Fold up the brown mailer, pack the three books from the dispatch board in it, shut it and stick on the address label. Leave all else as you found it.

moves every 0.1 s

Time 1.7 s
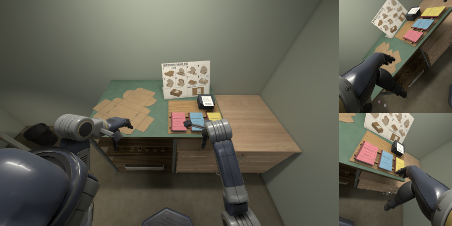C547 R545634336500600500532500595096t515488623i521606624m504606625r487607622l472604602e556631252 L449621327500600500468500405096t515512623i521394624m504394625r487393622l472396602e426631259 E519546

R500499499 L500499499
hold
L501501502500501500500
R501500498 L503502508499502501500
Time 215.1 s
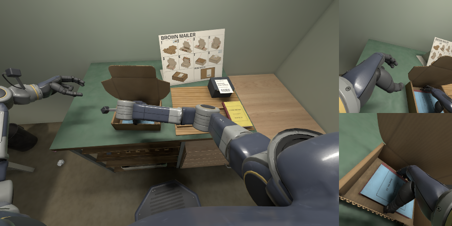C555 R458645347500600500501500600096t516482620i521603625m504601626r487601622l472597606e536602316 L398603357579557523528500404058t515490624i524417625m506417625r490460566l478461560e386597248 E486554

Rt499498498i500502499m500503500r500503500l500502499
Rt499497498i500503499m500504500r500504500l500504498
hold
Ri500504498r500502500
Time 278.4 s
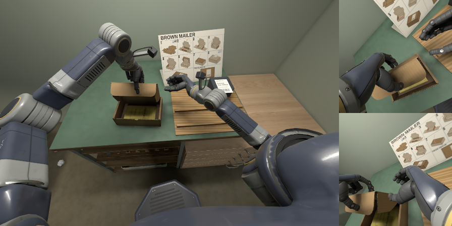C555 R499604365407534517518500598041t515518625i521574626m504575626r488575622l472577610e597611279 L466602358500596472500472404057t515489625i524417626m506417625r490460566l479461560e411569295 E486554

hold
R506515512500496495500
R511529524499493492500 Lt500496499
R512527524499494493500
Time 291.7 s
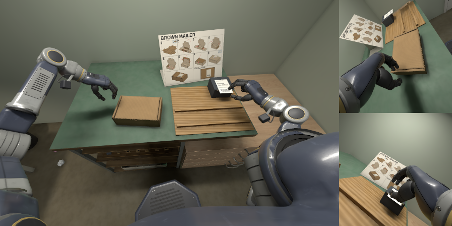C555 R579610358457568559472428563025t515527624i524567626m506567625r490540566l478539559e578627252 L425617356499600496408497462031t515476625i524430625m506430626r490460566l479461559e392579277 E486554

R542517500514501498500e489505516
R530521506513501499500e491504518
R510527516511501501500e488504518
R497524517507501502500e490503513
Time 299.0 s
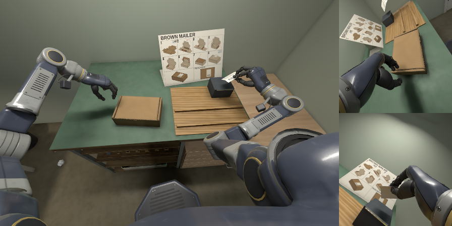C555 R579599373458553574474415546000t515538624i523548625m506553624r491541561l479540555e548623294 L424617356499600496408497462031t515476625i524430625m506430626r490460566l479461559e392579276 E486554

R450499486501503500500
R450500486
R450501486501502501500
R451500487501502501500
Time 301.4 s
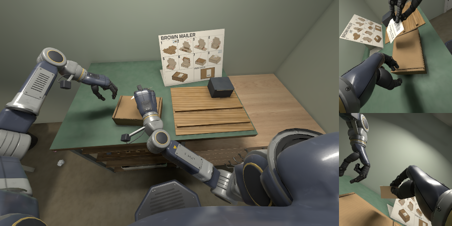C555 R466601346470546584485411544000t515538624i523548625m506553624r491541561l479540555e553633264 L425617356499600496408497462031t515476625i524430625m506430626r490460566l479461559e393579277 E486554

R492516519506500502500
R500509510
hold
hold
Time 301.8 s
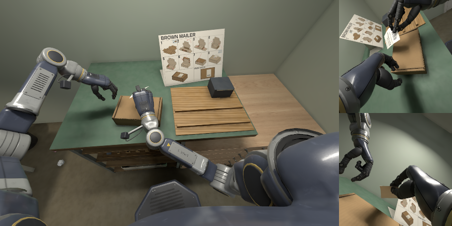C555 R464606351470541586486409539000t515538624i523548625m506553624r491541561l479540555e552633266 L425617356499600496408497462031t515476625i524430625m506430626r490460566l479461559e392579277 E486554

hold
hold
hold
R502499500
hold
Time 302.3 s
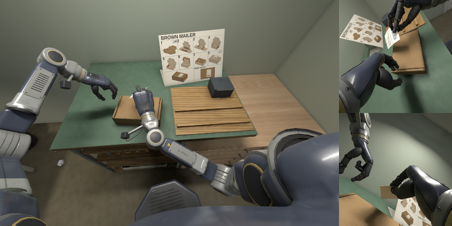C555 R464605351470541586486409539000t515538624i523548625m506553624r491541561l479540555e552633266 L425617356499600496408497462031t515476625i524430625m506430626r490460566l479461559e393579277 E486554

hold
hold
R502503497499502507500 L521504501
R503507494497505515500 L541510503501501500500e509506507
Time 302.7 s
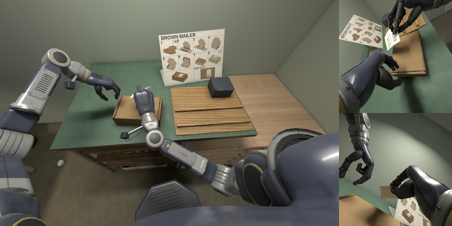C555 R465606351469541586490409540000t515538624i523548625m506553624r491541561l479540555e553633266 L428617357499600496408498462031t515476625i524430625m506430626r490460566l479461559e394580277 E486554

R503509493496505517500 L549512503
R503508493496505517500 L545510503
R503508493496505517500 L529506501
R502508494496505516500
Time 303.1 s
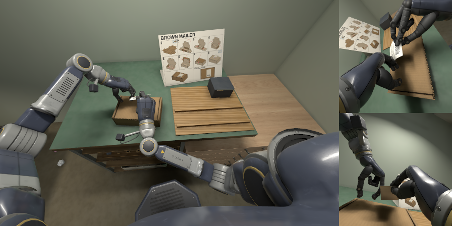C555 R465610348465537586520413545000t515538624i523548625m506553624r491541561l479540555e551633267 L445622358499600497407497463031t515476625i524430625m506430626r490460566l479461559e398583281 E486554

R501510495497504512500
R501513495498502507500
R501515496499501503500
R501515496
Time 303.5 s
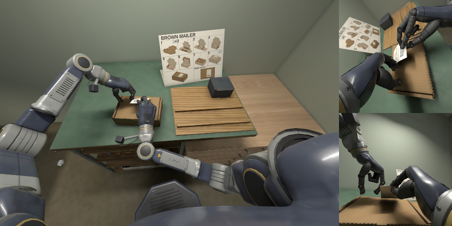C555 R465616347464536586530417547000t515538624i523548625m506553624r491541561l479540555e551633268 L445622358499600497407498463031t515476625i524430625m506430626r490460566l479461559e398583281 E486554

R501515494
R500515492
R500515492
R500514493
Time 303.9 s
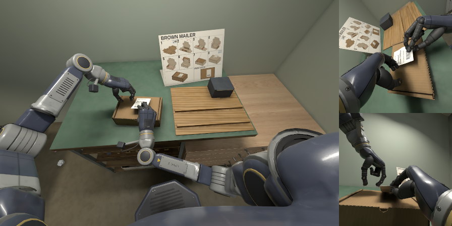C555 R465623344464536586530417547000t515538624i523548625m506553624r491541561l479540555e551633266 L445622358499600497407498463031t515476625i524430625m506430626r490460566l479461559e398583281 E486554

R501509496
hold
hold
hold
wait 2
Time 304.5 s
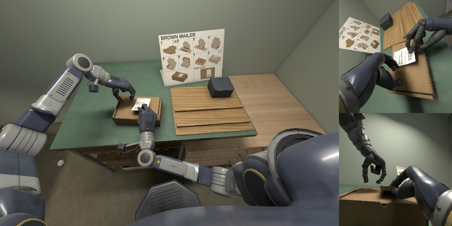C555 R465625343464536586530417547000t515538624i523548625m506553624r491541561l479540555e551633265 L445622358499600497407498463031t515476625i524430625m506430626r490460566l479461559e398583281 E486554

L501498499
hold
hold
hold
L522504502
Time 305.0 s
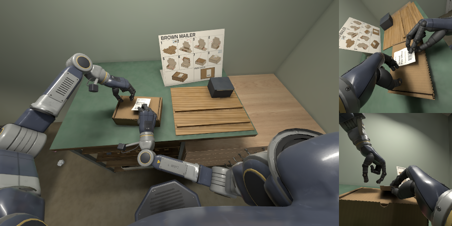C555 R465624343464536586530417547000t515538624i523548625m506553624r491541561l479540555e551633265 L445622358499600497407498463031t515476625i524430625m506430626r490460566l479461559e398583281 E486554

L542509505e517502514
L545512505e519502515
L535512503e516503512
L520514500
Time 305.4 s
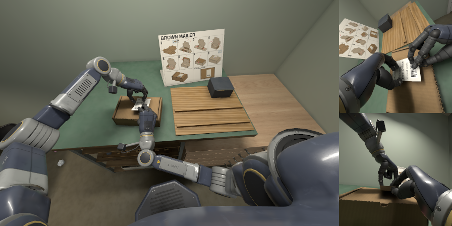C555 R465625343464536586530417547000t515538624i523548625m506553624r491541561l479540555e551633265 L462627360499600496407497463031t515476625i524430625m506430626r490460566l479461559e405584286 E486554

L506515499
L500516499
Rt502505499i500499500 L499519498m500499500
L498520498
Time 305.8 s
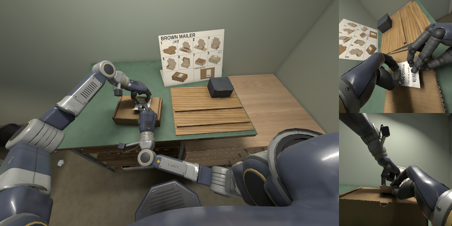C555 R465625344464536586530417547001t513535625i523548625m506553624r491541561l479540555e551633266 L464629361499600498407499463032t515478625i524430625m506432624r490460566l479461559e406586287 E486554

Rt503508498m500499500
Lt500497500
Rt504509498 Lm500497502
Rt503507499 Lt500495499m500499501r500500499
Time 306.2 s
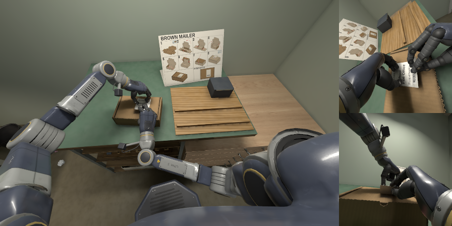C555 R465625344464536586530417547001t512535625i524549625m506552624r491541561l479540555e551633267 L464630362499600498407499463032t515478625i524431625m506432624r490460566l479461559e406586288 E486554

Rt501502500i500499500 Lt500491498i500502500m500501500r500500497l500499498
Rt500498500i500501500m500501500 Lt500490498i500503500m500502500l500500497
Rt500497500i500504501m500503500 Lt500487498i499504500m500503500r500500497
Rt501497499i500504500m500504500 L497518498498500501500t501486498r500500497l501500498
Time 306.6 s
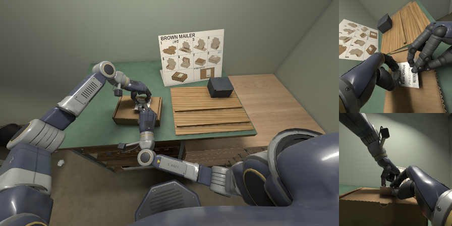C555 R465625344464536586530417547002t512533625i523548625m506552624r491541561l479540555e551633267 L464630362500600498407499463030t515477624i524431625m507433624r490460564l479461557e406586288 E486554

Rt501496499i501507500m500505500 Lt501489498r500500497l501499498
Rt503493499i501515501m500509501r500500502l500500502 Lt501496499i500502500r500500497l501499498
Rt503494499i500514500m500508501 L495517497t500503501i500500501m500497501r500500497l500500498
Rt504495500m500506501 Lt499506502i500498502m500496502r500499498l500500498
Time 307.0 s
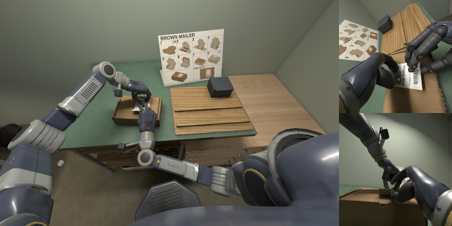C555 R465624344464536586530417547020t512526624i524561626m506562625r491541563l479540557e550633266 L465630362502600498407501463015t516466622i523435624m506437623r490460560l479460554e406587287 E486554

R499500500t505498500r499500502l500500502 Lt499507502m500495502l500499499
Lt499508502i501497501r500499501l500499501
Rt505500500r500500502 L494517497m500495502r500500502l500500502
Rt505501500l500499501 Lt499508502r500500503l500501503
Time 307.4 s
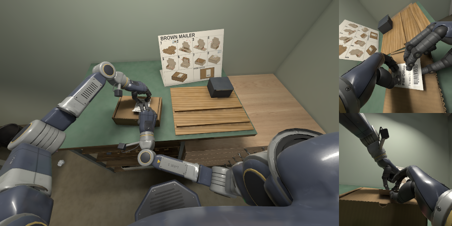C555 R465624344464536586530417547025t514524624i523564626m506564625r490541565l479540558e550633266 L464630362502600498407501463016t516466622i523434624m506435623r490459560l479459554e406587287 E486554

Rr500499501 Lr500500503
R499500498t505502501 Lt499509502i501497502l500501502
R501499489 Lr500500502
R503498480 Ll501500501
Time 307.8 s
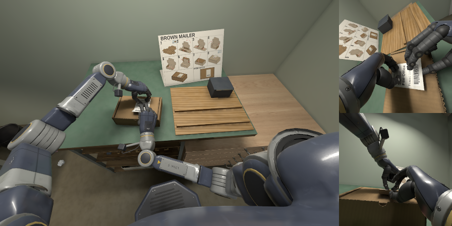C555 R465625343464536586530417547025t515524625i523564626m506564625r490540566l478539559e551633264 L465630362502600498407501463017t516466622i523434624m506435623r491459563l478461557e406587287 E486554

R505496476500498500500t504505499 Ll501500501
R506494475500495499500t504507499 Lm500495502r500500501
R508491480500490496500t504507498 Ll500500501
R511490488500486493500t502506499 Lt496506501
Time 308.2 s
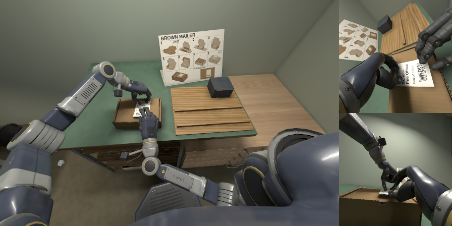C555 R468623335461536585526416548024t517526625i523564626m506564625r490540566l478539559e554633247 L465630361501600497407500463020t519470623i524435624m506434623r491459564l479461558e406587287 E486554

R514494498500485491500t498502500
R513496501499485491500t497501500 L495516500
R512496501499485491500 L495510496
R512495501500484491500 L495504491
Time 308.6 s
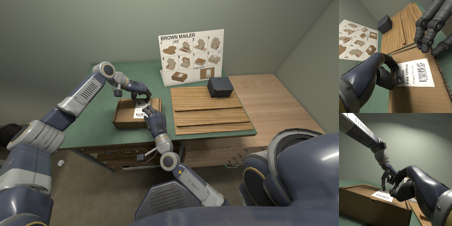C555 R474620333447544573501414552020t516529624i523564626m506564625r490540566l478539559e557628230 L464630361501600498407500463025t516473623i524434624m506433624r491459564l479461558e405587287 E486554

R512494499500484491500 L496504481t499503501i500497501
R512493498499485491500 L497506473i500498500r499501502l500500501e485507484
R512492497499486491500 L498511477m500499501e489506487
R512492499500486492500 L498515488r500500501
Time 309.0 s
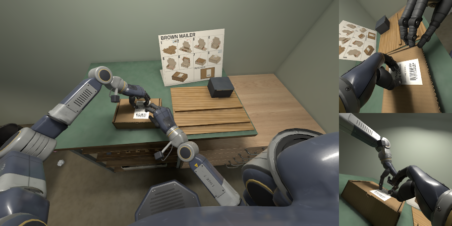C555 R479618332439552559477417550020t515529624i523564626m506564625r490540566l478539559e566627231 L463630353501600498407500462029t515475624i523431625m506431624r490460566l479461559e400589281 E486554

R517489502499487491500 L499516494t500501500i501499501m501498502
R524484505498487489500 Li501499501
R530480506498488488500 L498511493t502501501m501497503
R533478505497489487500 L497504489t502501501
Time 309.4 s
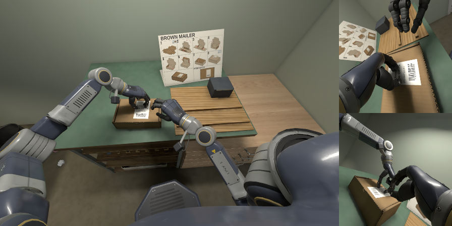C555 R486613333437562547458422546020t515529624i523564626m506564625r490540566l478539559e568629238 L463630353500600498407500462029t514476624i523431625m506432624r490460566l479461559e400589281 E486554

R533478504497490487500 L498502482i501498501m501496503
R532480503497491488500 L498503477
R528483502497492489500 L498506476
R516490500 L498511483t499499500i500501500m501497502
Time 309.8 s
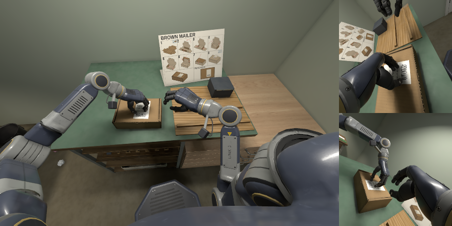C555 R502603334444575535437434540020t515529624i523564626m506564625r490540566l478539559e547634252 L463629345500600498407499462032t516477625i524429626m506430626r490460566l479461559e397591275 E486554

R505497500 L499515490
L499515493m501497502
L497510494
L492495495i500501499
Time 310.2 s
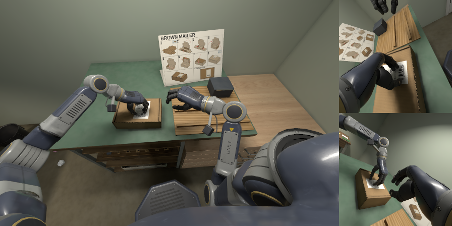C555 R503602334445576534435435540020t515529624i523564626m506564625r490540566l478539559e544634255 L462630344501600499407500462031t514476625i524429626m506430625r490460566l479461559e396592274 E486554

L485478495t501500499e491485501
L475469496t501500500e487482497
L467471494m499502499e486486491
L462476493m499503498e486489488
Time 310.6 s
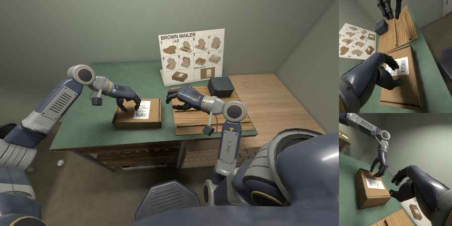C555 R504602334445576533435436540020t515529624i523564626m506564625r490540566l478539559e545633254 L452619341499600496407498463032t515476625i524431625m507428627r490460566l479461559e391586271 E486554

L460479494i500499501e486489487
L459480494e487489487
L459480494e489489489
L459480494e490489489
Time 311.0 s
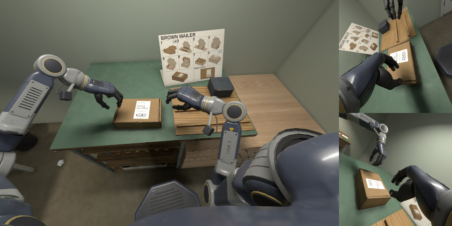C555 R504602334445576534435436540020t515529624i523564626m506564625r490540566l478539559e545633254 L434611339499600496407498463031t515476625i524430626m506430625r490460566l479461559e385582265 E486554

L464482494e491489491
L479490496
L494496498
hold
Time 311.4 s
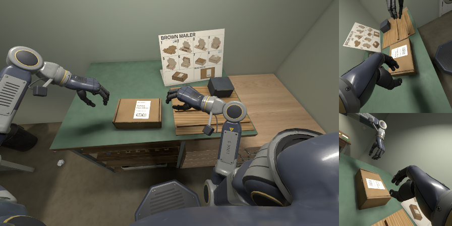C555 R504602334445576534435436540020t515529624i523564626m506564625r490540566l478539559e545633255 L424605337499600496407498463031t515476625i524430626m506430625r490460566l479461559e383579263 E486554

hold
hold
hold
hold
R501501498
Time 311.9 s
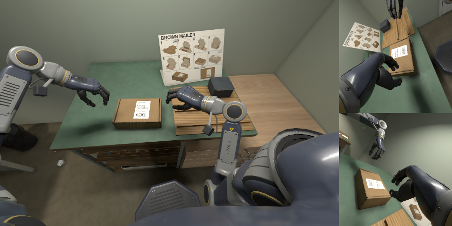C555 R504602334445576534435436540020t515529624i523564626m506564625r490540566l478539559e545633255 L424605337499600496407498463031t515476625i524430626m506430625r490460566l479461559e383579263 E486554

hold
hold
L504501499
L522510499500502500500
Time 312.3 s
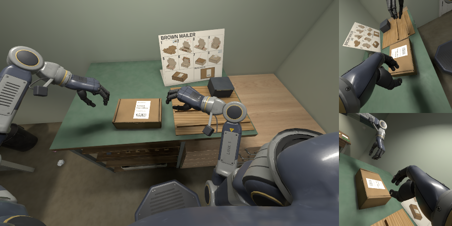C555 R504603334445576534435436540020t515529624i523564626m506564625r490540566l478539559e545634254 L425606337499600496407498463031t515476625i524430626m506430625r490460566l479461559e383579263 E486554

L542518499500503500500
L551521498500503500500e512513512
L552522498500503500500e513511513
L552522498501504500500e515512515
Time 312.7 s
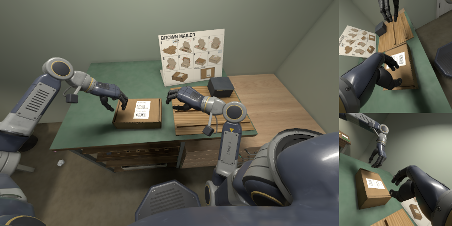C555 R504603334445576534435436540020t515529624i523564626m506564625r490540566l478539559e545634254 L444615337499600496406497467031t515476625i524430626m506430625r490460566l479461559e388585267 E486554

L550523498501504500500e516512515
R500499499 L542528498500503499500
L532531498500502499500
L517528498
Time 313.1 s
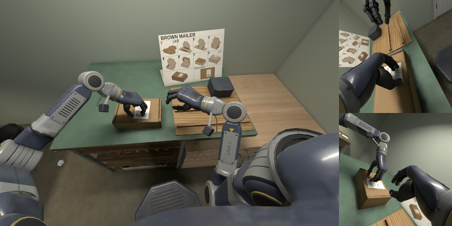C555 R503603334445576534435436540020t515529624i523564626m506564625r490540566l478539559e545633254 L463627337499600496404498472031t515476625i524430626m506430625r490460566l479461559e395591273 E486554

L505521498
L499511498
L498508498i500499500
L497491499m500498501e497492503
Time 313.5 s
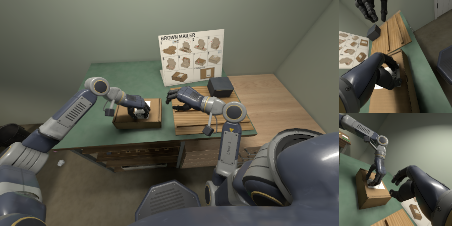C555 R503603334445576534435435540020t515529624i523564626m506564625r490540566l478539559e545634255 L464630337500600497404500472030t515476625i523431625m506432624r490460566l479461559e395593273 E486554

L493473499m500498502e493483505
L480466497500497501500m500499501
L467471493500495501500
L459477491500495500500
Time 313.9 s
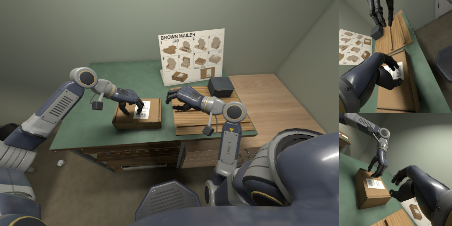C555 R503603334445576534435435540020t515529624i523564626m506564625r490540566l478539559e545633254 L456619335499600496405498468031t515476625i524430625m506429626r490460566l479461559e391587270 E486554

L457480491500495500500e483492479
L457481492500494500500e483489479
L457480492500494500500
L457480492500495501500
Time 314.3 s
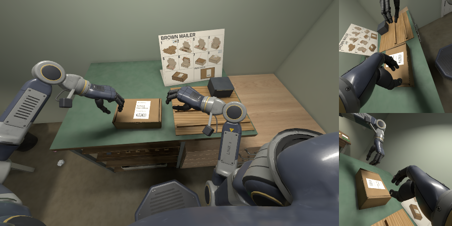C555 R504603334445576534435436540020t515529624i523564626m506564625r490540566l478539559e545634254 L440611333499600497408498461031t515476625i524430625m506429626r490460566l479461559e383584260 E486554

L460482492500495501500
L476489495
L493496498
hold
